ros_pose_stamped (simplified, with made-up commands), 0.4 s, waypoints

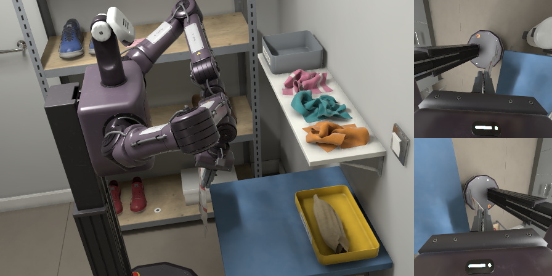R 285 -154 231, -35 0 -94, -94 0 35, 2. L 285 76 231, -35 0 -94, 94 0 -35, 3. Base. Camera 240 -1318 1207, 4 82 -57, 99 -12 -9
right_pose: {position: {x: 0.2849, y: -0.1536, z: 0.2309}, orientation: {x: 0.697, y: -0.695, z: -0.127, w: 0.126}}
right_gripper: {position: 0.0024}
left_pose: {position: {x: 0.2854, y: 0.0759, z: 0.2310}, orientation: {x: -0.696, y: -0.696, z: 0.126, w: 0.126}}
left_gripper: {position: 0.0026}
base: {forward: 0.0000, left: 0.0000, turn_left: 0.000}

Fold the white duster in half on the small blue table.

right_pose: {position: {x: 0.2855, y: -0.1534, z: 0.1593}, orientation: {x: 0.696, y: -0.695, z: -0.128, w: 0.126}}
right_gripper: {position: 0.0039}
left_pose: {position: {x: 0.2852, y: 0.0762, z: 0.1585}, orientation: {x: -0.696, y: -0.695, z: 0.127, w: 0.127}}
left_gripper: {position: 0.0048}
base: {forward: 0.0000, left: 0.0002, turn_left: 0.000}
